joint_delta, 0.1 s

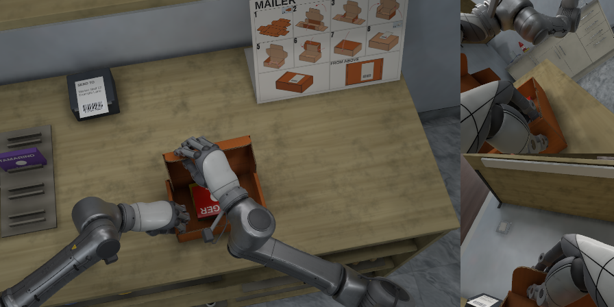R joints 23 33 -44 115 -34 -37 87, 645 -58 236, 68 48 -55, 63 0 78, 0, tips 18 45 133, 27 58 135, 6 57 135, -12 57 131. L joints 38 37 -51 109 79 -49 -32, 536 -7 52, 1 -30 -95, -3 95 -30, 4, tips 17 -39 133, 25 -59 136, 6 -59 135, -11 -61 132. Torso joints 754. Base. Camera 162 -68 1298, 40 -8 -91, -20 -98 0

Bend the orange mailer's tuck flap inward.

R534534471545594425480500t492526488i495483492m499490495r500494498 L498499499497501501498496t496471487i497517493m500512494r500505498 B500500500
